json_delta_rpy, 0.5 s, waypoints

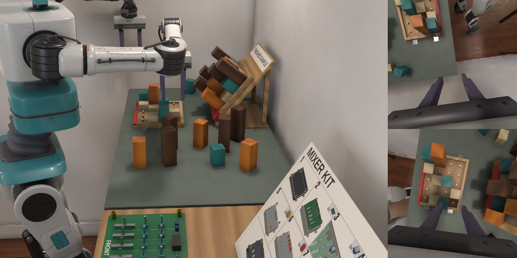R 489 24 111, 4 10 -99, 95 -33 1, 58. L 463 427 167, 0 0 -100, -93 36 0, 58. Camera -79 -1379 675, 38 82 -42, 91 -42 1

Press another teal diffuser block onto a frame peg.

{"right": {"position": {"x": 4.6, "y": -184.7, "z": 27.0}, "rotation": {"roll": -3.3, "pitch": 1.5, "yaw": 4.1}}, "left": {"position": {"x": 0.2, "y": 0.1, "z": 0.2}, "rotation": {"roll": 0.1, "pitch": 0.0, "yaw": 0.0}}}
